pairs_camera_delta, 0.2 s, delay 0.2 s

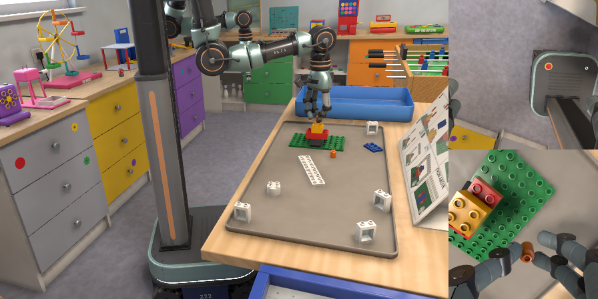R 294 -105 1118, 7 91 42, -38 -36 85, 11, tips 0 -9 145, 12 22 147, -12 16 145. L 100 -330 1570, 7 91 41, 4 41 -91, 126, tips 0 75 145, 12 -74 147, -12 -74 147. Base. Camera 1222, -6 -91 -42

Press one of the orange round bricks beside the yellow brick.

R: position x=-51 y=-8 z=-71 rotation rx=+0.8 ry=+11.2 rz=+5.3 grip=-11 thumb thumb_x=+0 thumb_y=+7 thumb_z=-3 index index_x=+0 index_y=+0 index_z=+0 middle middle_x=+0 middle_y=-10 middle_z=-4 | L: position x=-1 y=+0 z=-1 | base forward=+0 left=+0 turn_left=+0.0
